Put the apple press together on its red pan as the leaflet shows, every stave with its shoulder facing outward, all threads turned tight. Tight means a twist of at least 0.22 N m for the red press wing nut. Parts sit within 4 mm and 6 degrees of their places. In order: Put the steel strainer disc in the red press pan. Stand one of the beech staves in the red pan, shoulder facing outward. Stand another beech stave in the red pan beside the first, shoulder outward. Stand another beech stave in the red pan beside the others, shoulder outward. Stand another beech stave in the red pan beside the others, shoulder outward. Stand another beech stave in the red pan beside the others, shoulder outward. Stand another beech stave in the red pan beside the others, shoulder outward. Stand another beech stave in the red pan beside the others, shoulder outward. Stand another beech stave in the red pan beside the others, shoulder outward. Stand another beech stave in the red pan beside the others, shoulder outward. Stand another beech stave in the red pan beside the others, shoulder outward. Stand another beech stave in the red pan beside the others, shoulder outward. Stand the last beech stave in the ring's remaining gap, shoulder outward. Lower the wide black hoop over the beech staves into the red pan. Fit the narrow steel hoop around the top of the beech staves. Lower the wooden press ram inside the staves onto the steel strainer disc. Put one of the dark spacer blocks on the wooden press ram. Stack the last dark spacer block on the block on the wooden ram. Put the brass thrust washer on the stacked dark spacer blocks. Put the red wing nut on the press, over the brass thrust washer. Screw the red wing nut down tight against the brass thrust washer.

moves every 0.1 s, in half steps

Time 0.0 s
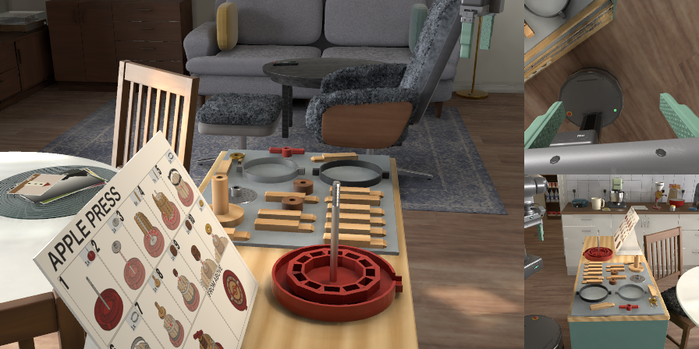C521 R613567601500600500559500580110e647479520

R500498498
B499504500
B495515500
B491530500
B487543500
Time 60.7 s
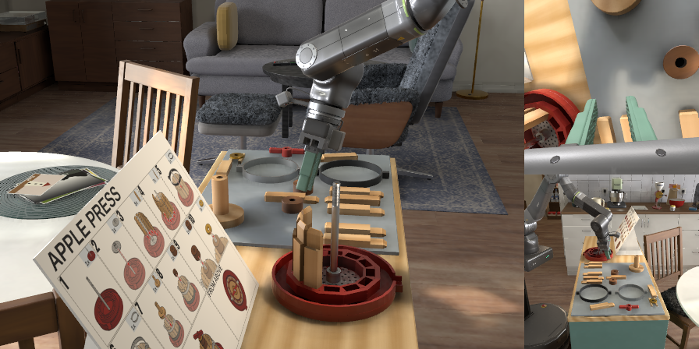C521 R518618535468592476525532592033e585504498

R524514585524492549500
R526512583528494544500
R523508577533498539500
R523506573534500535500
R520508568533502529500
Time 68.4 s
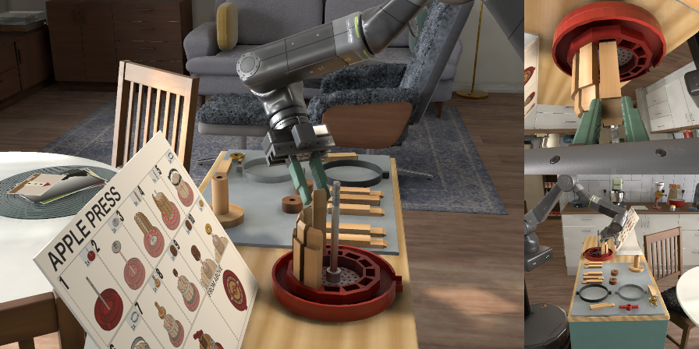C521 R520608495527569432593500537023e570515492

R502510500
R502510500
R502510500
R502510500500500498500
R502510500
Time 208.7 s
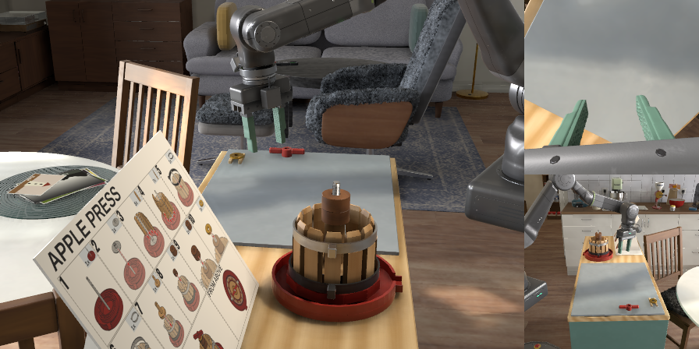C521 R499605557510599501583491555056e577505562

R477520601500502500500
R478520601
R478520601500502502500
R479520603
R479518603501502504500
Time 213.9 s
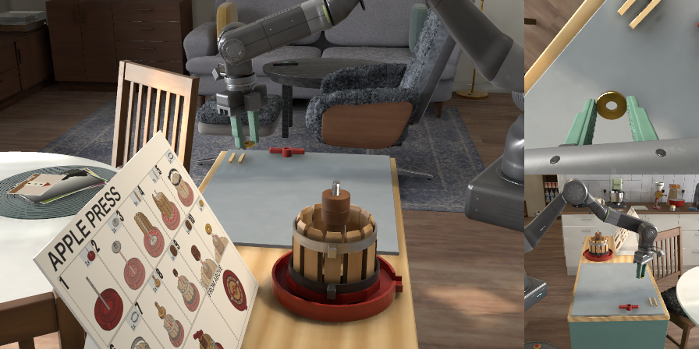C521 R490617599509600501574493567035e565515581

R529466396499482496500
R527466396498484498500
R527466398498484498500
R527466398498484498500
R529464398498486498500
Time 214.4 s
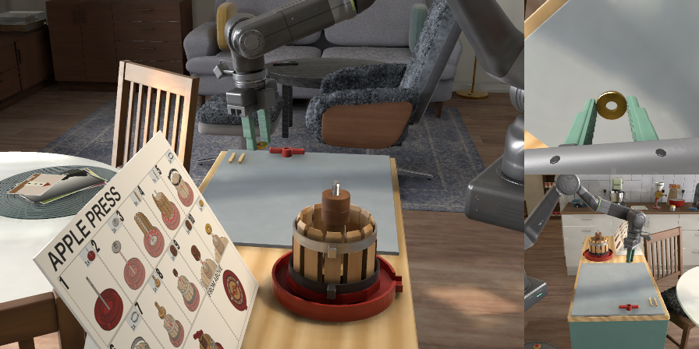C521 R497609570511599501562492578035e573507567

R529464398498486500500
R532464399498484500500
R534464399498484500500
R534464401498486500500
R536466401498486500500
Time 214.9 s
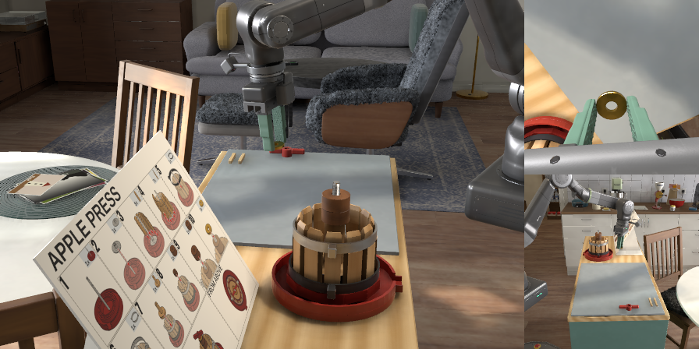C521 R505600542511599502550493586035e582502556

R536466401496484503500
R538466398496484503500
R538470400498484502500
R538472400499482504500
R538474400497482505500
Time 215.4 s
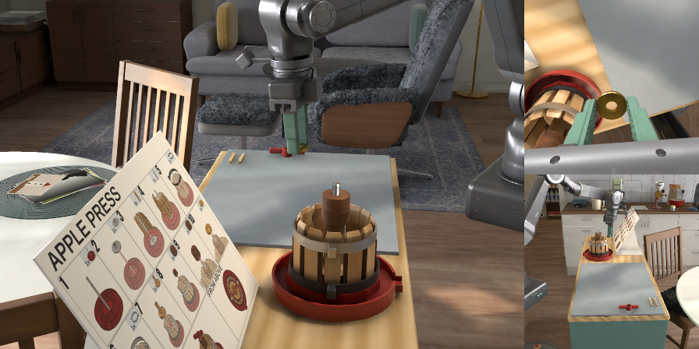C521 R514592515508600502536495593035e591500545

R540476398497482505500
R538480398499480504500
R536484399499480506500
R533492405497482507500
R529502418495484507500
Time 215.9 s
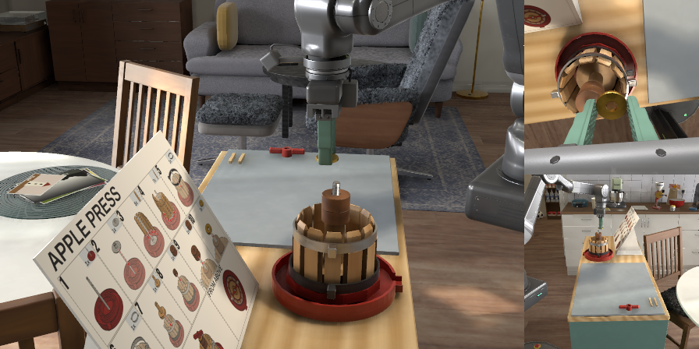C521 R524587487502600501520498598035e598501534

R518514450497490505500
R507522483
R502516500
hold
hold
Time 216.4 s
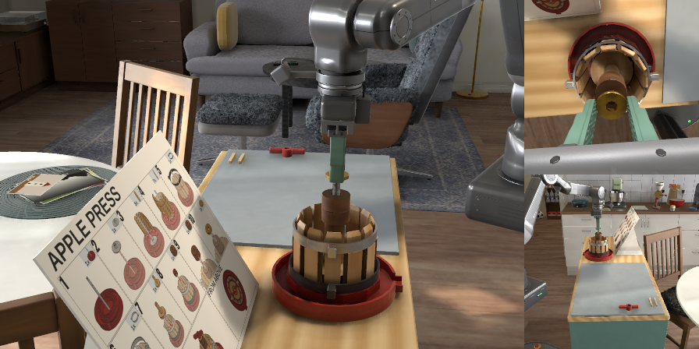C521 R526591480500600500515500599035e598502531

hold
hold
R501498504
R499498504
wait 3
R502502502
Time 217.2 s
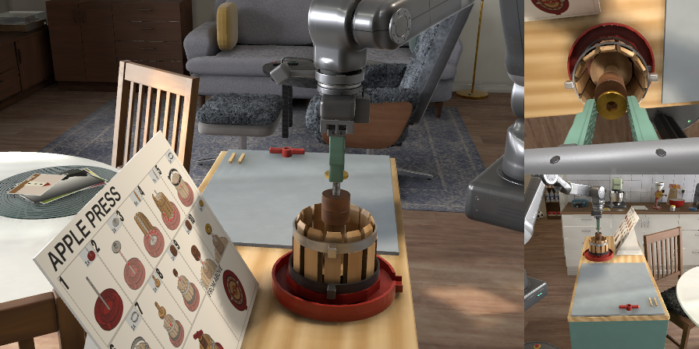C521 R526591481500600500515500599035e598502531

R502506502
R502510502500498500500
R502512502
R500512500
R500512500
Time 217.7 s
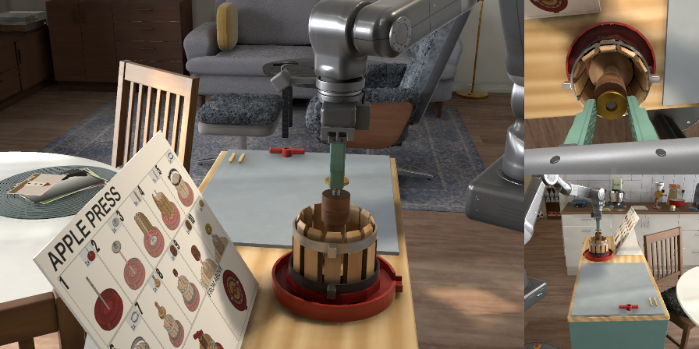C521 R526594481500600500514500599035e598503530

R500514502
R502514502
R502512502
R500510502
R500506502
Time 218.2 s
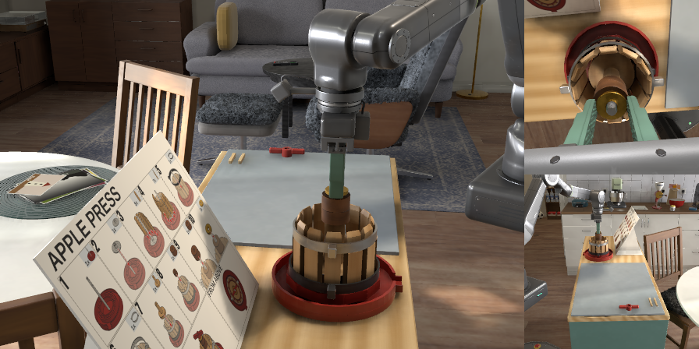C521 R526597481500600500515500599035e597504529

hold
hold
R502498502500500500513
hold
hold
hold
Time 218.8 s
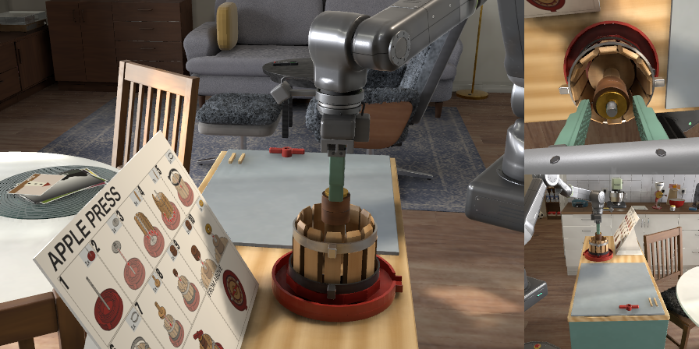C521 R526598481500600500515500599048e597504529

R500496502
R500484502
R501470504
R501458506
R501454516
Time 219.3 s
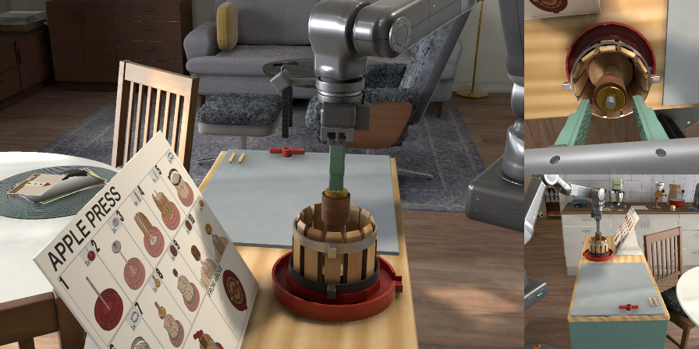C521 R526592481500600500514500599048e598502531

R495464545500500498500
R493478580499500494500
R489492601499500492500
R486502608499500494500
R485510606499500494500
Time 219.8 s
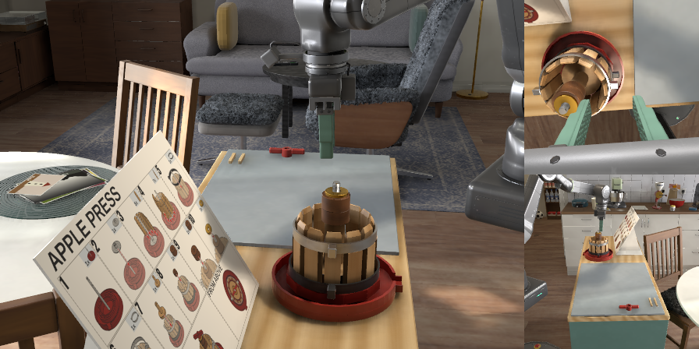C521 R524587501505600499514500599048e598496542

R487514606499500494500
R488518608
R488520608502500498500
R487522606501500496500
R487522606
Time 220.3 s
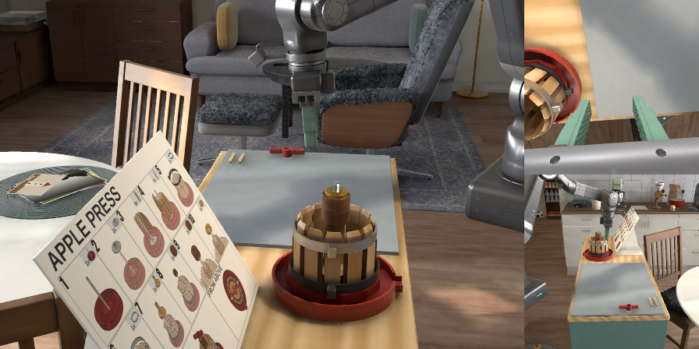C521 R520593530509600499514500599048e595494554

R487524606
R490524607502500500500
R492526607
R493526605
R495524604502500498500
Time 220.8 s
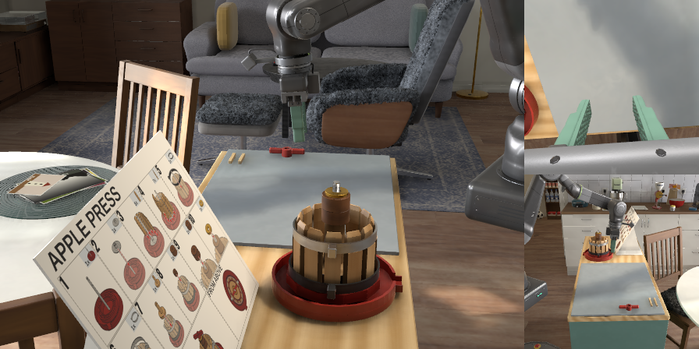C521 R517600559510600499514500599048e591494565

R496524606
R496526606
R498526606500502502500
R500524606
R500522606501500504500
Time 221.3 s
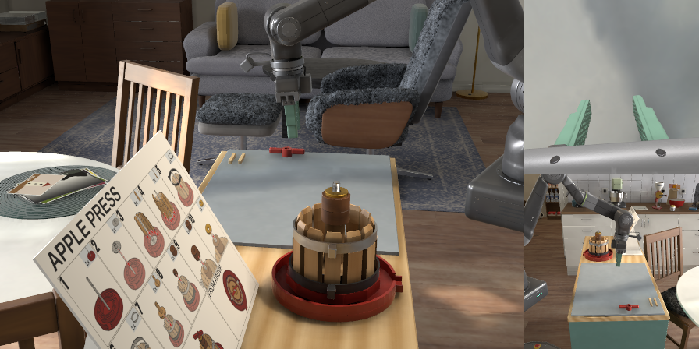C521 R515607587510599499515500599048e585496577

R497522604
R499524604501500504500
R500524606501500506500
R500524606501500506500
R497526604501502508500
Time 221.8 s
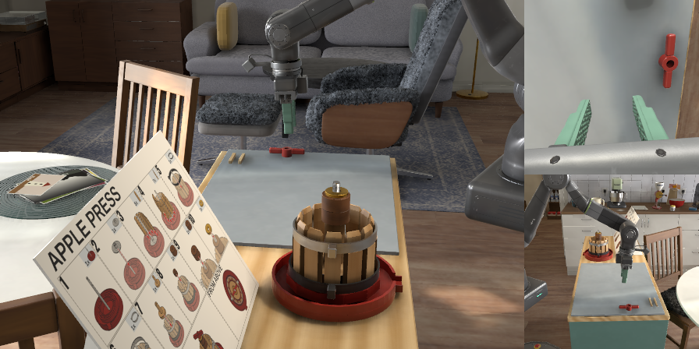C521 R514614616506600499515500599048e580501590

R497530602501502508500
R498534594503500508500
R499536579503500508500
R500534547
R501528516
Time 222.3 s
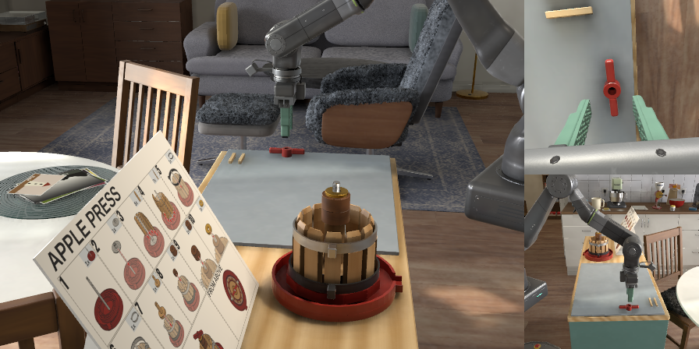C521 R513624638500600500516500599048e576507602

R500514500
hold
hold
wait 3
R504498497
hold
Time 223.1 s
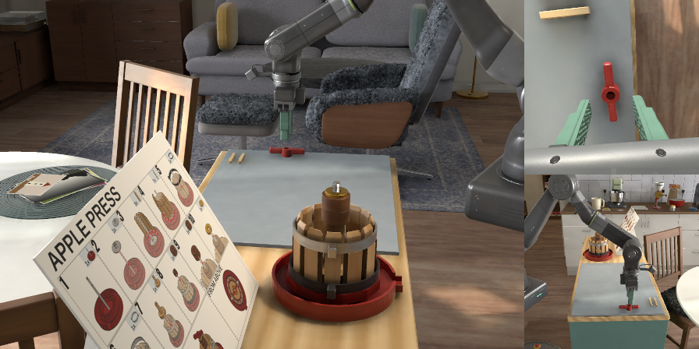C521 R513626638500600500516500599048e575508602

hold
hold
R504512499500498500490
R504526499
R504536499
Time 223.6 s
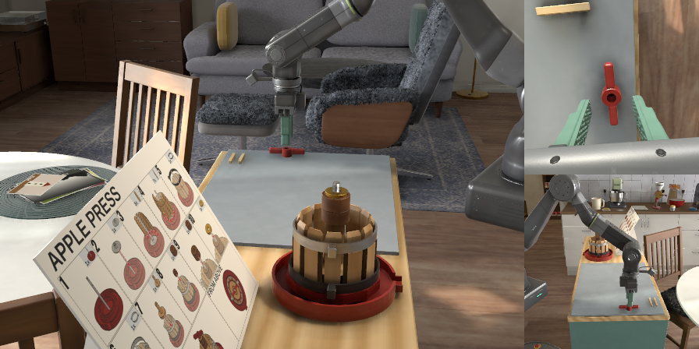C521 R513629638500600500515500599046e574509602

R502538500
R502536500
R502528500
R504514499
R504504499
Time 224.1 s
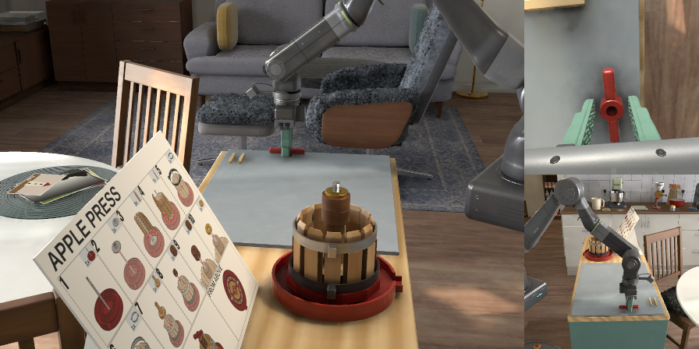C521 R513637638500600500515500599038e570513604

hold
hold
R502498500500498500462
hold
hold
hold
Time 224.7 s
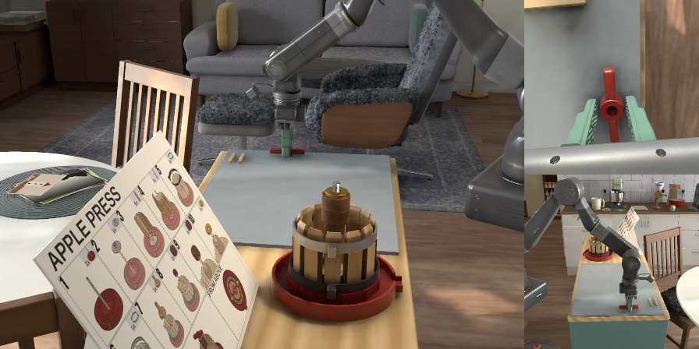C521 R513637637500600500514500599026e570513604

hold
hold
R502492500
R502478498
R503464483500488500500
R507456456499470496500
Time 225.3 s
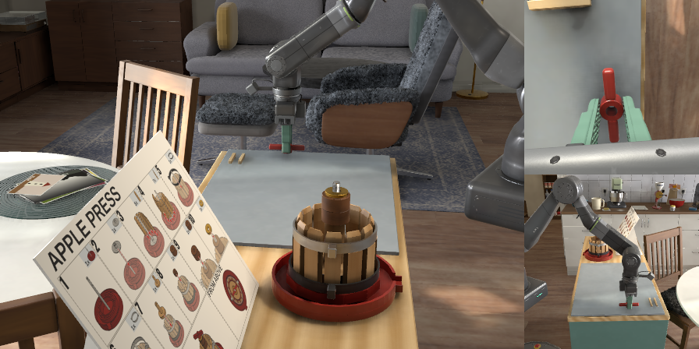C521 R513633636500600500511500599025e572511602

R507456434499456494500
R507460422499448492500
R506466418497444492500
R506468418497444494500
R506470416495444495500
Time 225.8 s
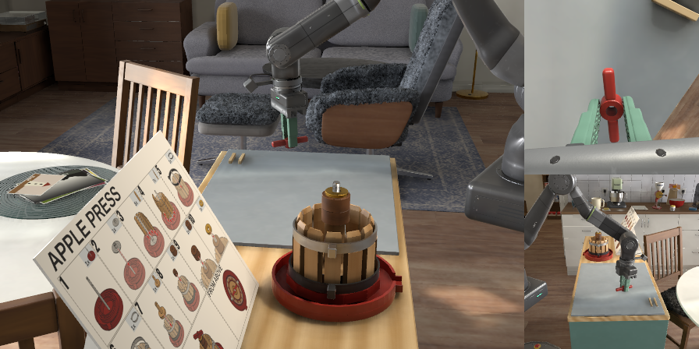C521 R515623616506600500464502593025e576504590

R506470414495444495500
R504472414495444495500
R503472412495444497500
R505470410493444497500
R506468406493444497500
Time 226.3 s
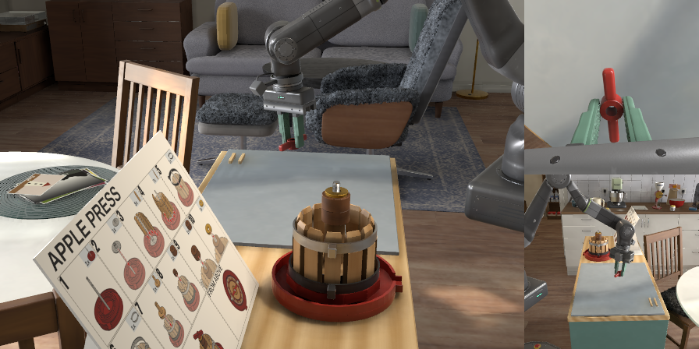C521 R515616592510599501422508562025e581500578

R506468404493444497500
R505468400494444499500
R507466399492444499500
R509464397492444499500
R509464397492444499500
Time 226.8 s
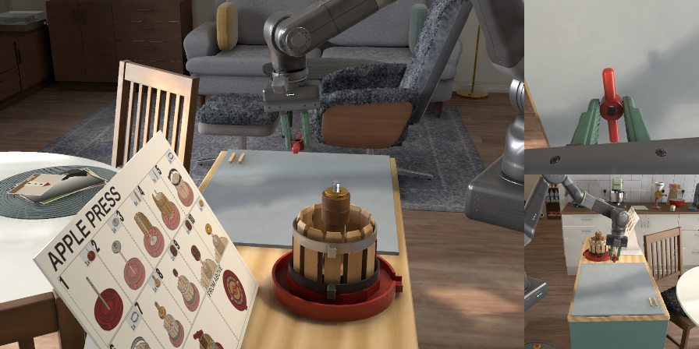C521 R516607564512599501401511512025e586497566

R511464397494444499500
R513464398494444501500
R513464398494444501500
R514464402494444501500
R514468404494444501500
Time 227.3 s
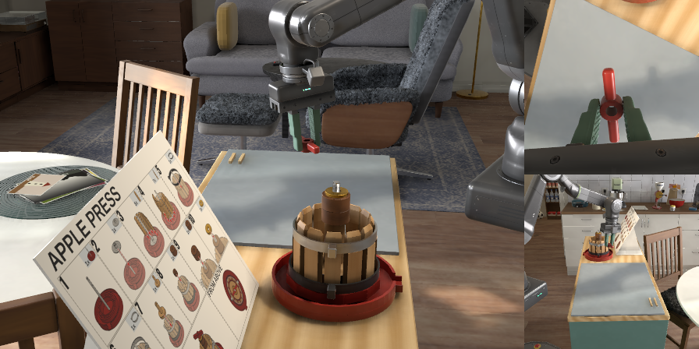C521 R519598536511599502409511460025e592495555

R515470408494444501500
R513472411494444503500
R514474413494444503500
R514476414494444503500
R512478417494444503500
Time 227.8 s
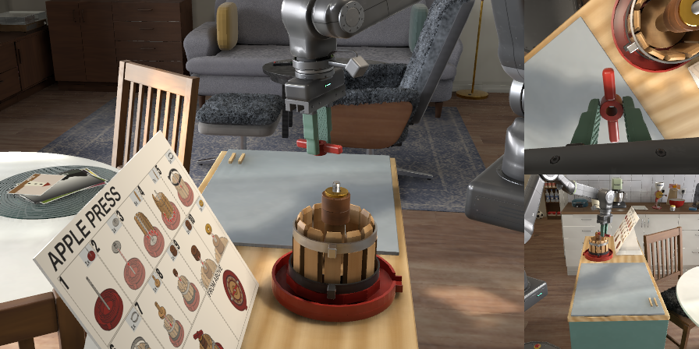C521 R522591512507600502442506419025e596496545

R512478417495444505500
R512482417495444505500
R512486417497444505500
R511488419497446505500
R509492423495446505500
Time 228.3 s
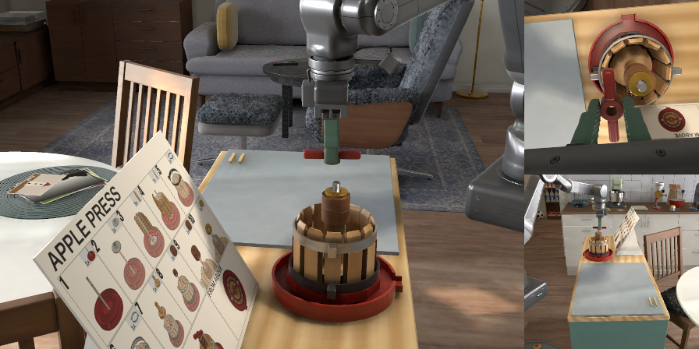C521 R525587489502600502491502400025e599500535

R506502442495458505500
R503514471496480503500
R503516493
hold
hold
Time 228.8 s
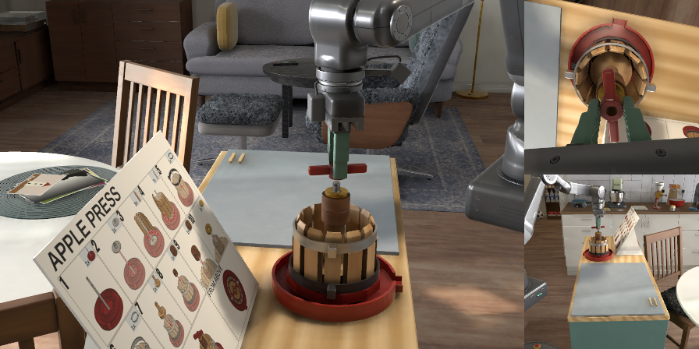C521 R526590480500600500511500401025e599502531

hold
R500498502
hold
R499498504
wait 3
R500504502500498502500
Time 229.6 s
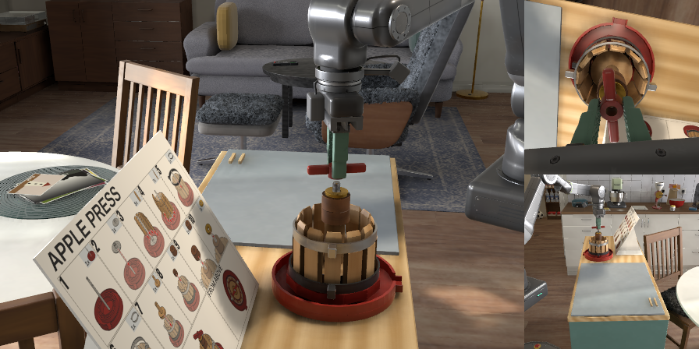C521 R526590481500600500511500401025e598502531

R500508502
R502510502
R502510502
R500510500
R500510502
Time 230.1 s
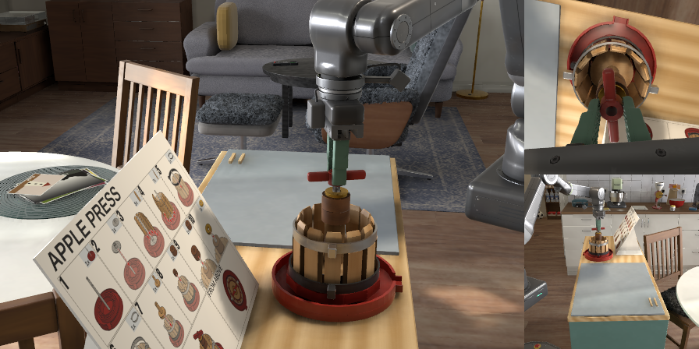C521 R526593481499600500511500401025e598502531

hold
R500500502
hold
hold
R500500502500512500500
R500500502500536500500
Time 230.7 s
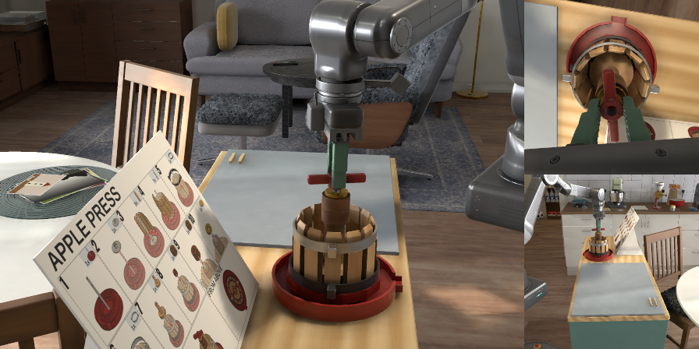C521 R526594481499600500504500400025e598503530

R500502502500562500500
R500502502500580500500
R500502502500588500500
R500502502500592500500
R500502502500594500500
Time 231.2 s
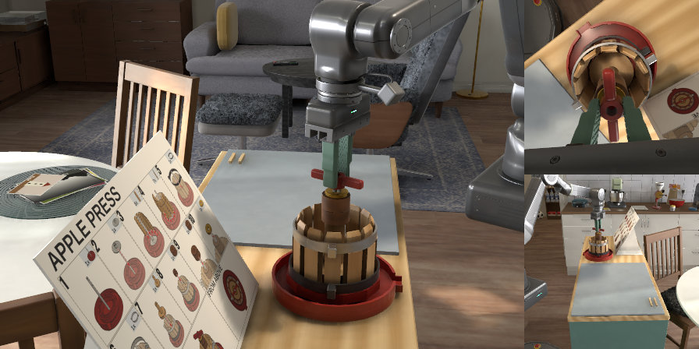C521 R526594481500600500433500426025e598503530

R500502502498594500500
R500502502498594500500
R500502502500594500500
R500502502500592502500
R498502502500592502500
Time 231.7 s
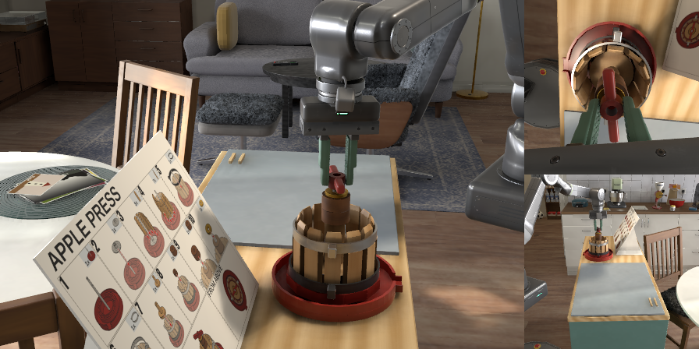C521 R526594481499600500400499503025e598503530

R498502502498594500500
R498502502498594502500
R498502502500594502500
R498502502500594500500
R498502502500594500500
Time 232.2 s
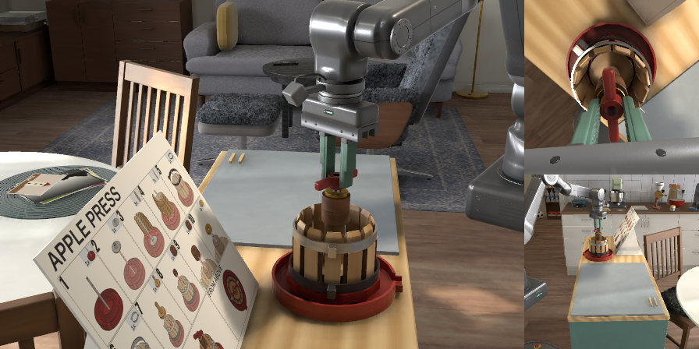C521 R526594481500600500439500579025e598503530

R498502502500592502500
R498502502500592502500
R498502502498594502500
R498502502498594502500
R498504502500594500500
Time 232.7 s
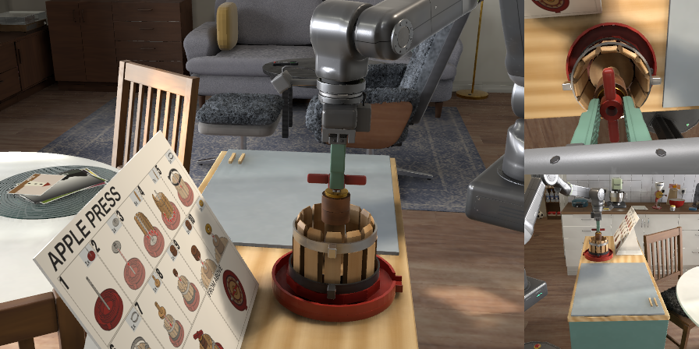C521 R526594481500600500521500598025e598503530

R498502502500594500500
R498502502500592500500
R498502502500592500500
R498504502500594502500
R498502502498594502500
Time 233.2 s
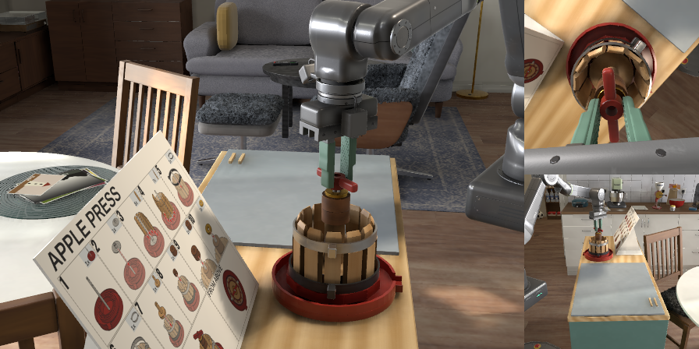C521 R526594480500600501589500546025e598503530

R498502502498594502500
R498502502498594500500
R498502502500592500500
R499504504500580502500
R499502504500564502500
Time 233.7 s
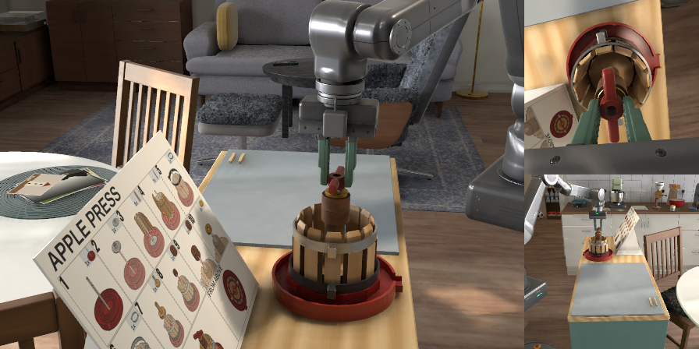C521 R526594480500600500595500468025e598503530

R498502502500538500500
hold
hold
R500498502500500500500
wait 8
R500498502500500500540
R500498502500500500540
R500498502500500500540
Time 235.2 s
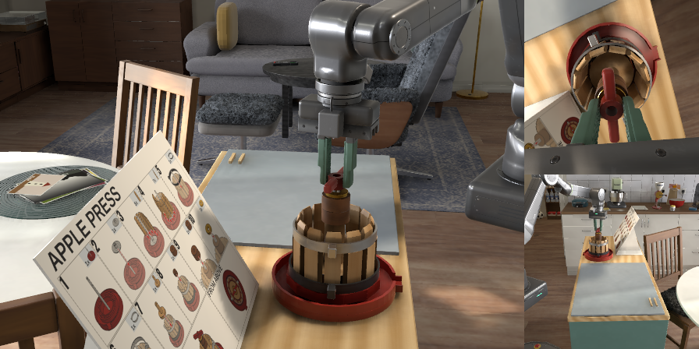C521 R526594480500600500591500458025e598503530

R500498502500500500540
R500498502500500500540
R502500502500500500540
R502500502500500500540
R502500502500500500540
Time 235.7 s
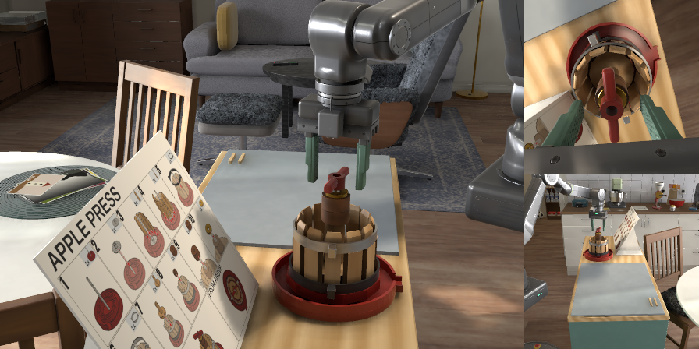C521 R526594480500600500591500457065e598503530

R502498502500500500540
R500498502500500500528
hold
hold
hold
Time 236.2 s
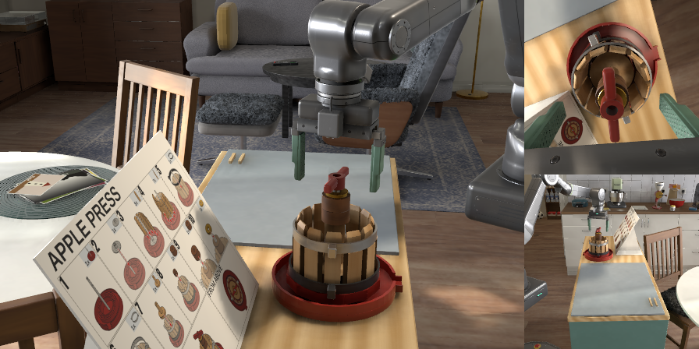C521 R526594480500600501591500457110e598503530

hold
R524500512
R565504527
R591502523
R589498501
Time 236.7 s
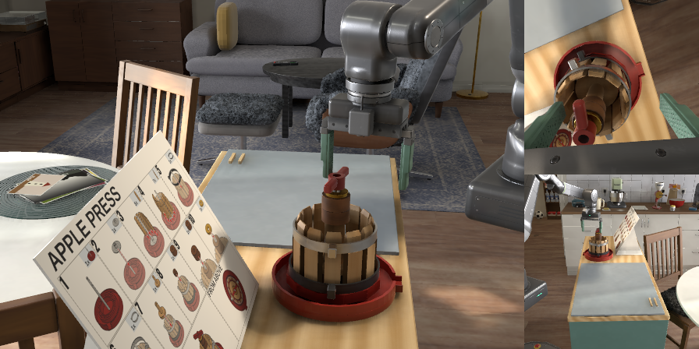C521 R540595484500600500591500458110e605497534

R570500470
R552500447500500500500
R526500435
R495500432
R462500444
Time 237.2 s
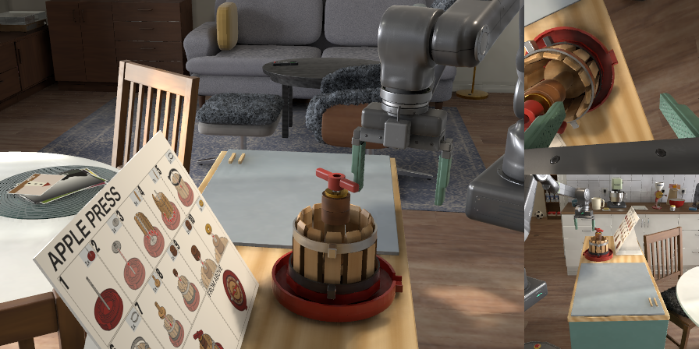C521 R546595468499600501590501457110e609498528

R439500464
R430500494
R431498526
R450498553
R475500571
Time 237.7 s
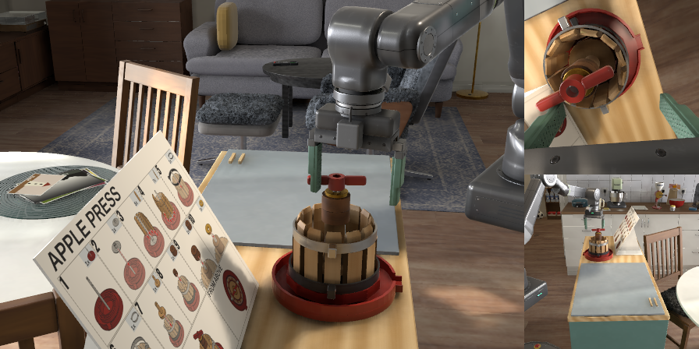C521 R531595472500600500590500457110e600505525

R508500574
R539498564
R561498538
R572498508
R567500478
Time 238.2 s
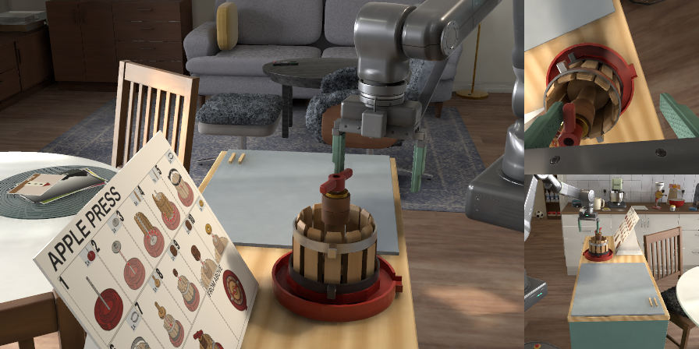C521 R544595482499600500591501458110e608495534

R553500451
R526500435
R494500430
R464500443
R439500464
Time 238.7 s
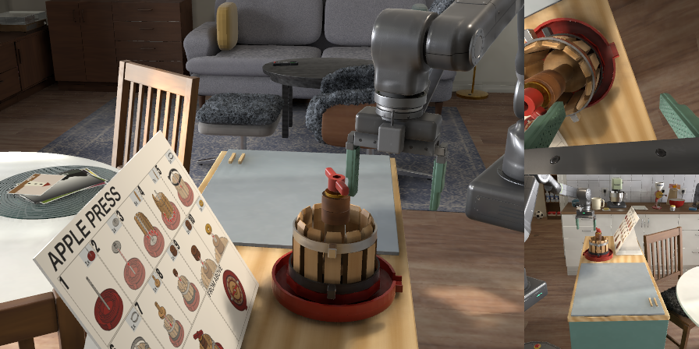C521 R543595466500600501590501457110e608501525

R428498494
R431498526
R450498553
R477500571
R508500572
